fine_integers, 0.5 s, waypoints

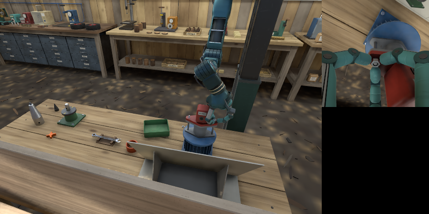R 25 420 194, 0 -1 -100, 100 3 0, 18, tips 0 -17 136, 15 9 137, -15 9 136. Base. Camera 50 1076 692, 27 -78 -56, -95 -32 -1
2486,42002,19443,21836,22479,-96,1765,0,-1657,13639,1492,862,13658,-1522,879,13635,0,0,0

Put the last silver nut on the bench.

2474,41977,19477,21836,22481,-94,0,0,-1068,13430,635,355,13277,-681,461,13292,22,-1,0
